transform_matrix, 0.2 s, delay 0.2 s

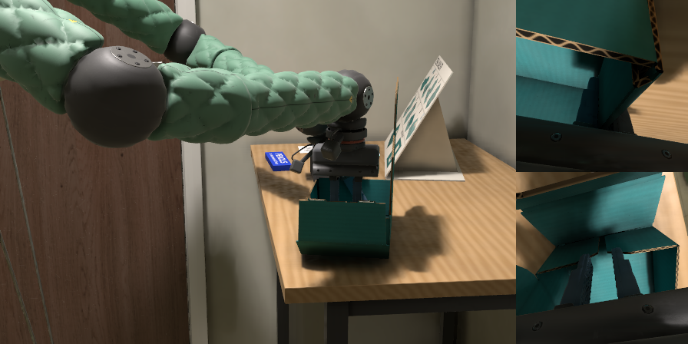R 794 41 79, 0 0 -100, -100 5 0, 24. L 824 273 34, 50 -3 -87, 5 100 0, 9. Base. Camera 829 -1205 471, -15 96 -25, 99 15 -2
right matrix: -0.047 -0.999 0.002 0.794 -0.999 0.047 0.002 0.041 -0.002 -0.002 -1.000 0.079; gripper: 0.024
left matrix: -0.865 0.051 0.499 0.824 0.042 0.999 -0.030 0.273 -0.500 -0.005 -0.866 0.034; gripper: 0.009
base: 0.000 0.000 0.000

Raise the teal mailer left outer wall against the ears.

right matrix: -0.047 -0.999 -0.001 0.794 -0.999 0.047 0.003 0.041 -0.003 0.001 -1.000 0.072; gripper: 0.025
left matrix: -0.867 0.050 0.495 0.824 0.042 0.999 -0.027 0.274 -0.496 -0.002 -0.868 0.030; gripper: 0.000
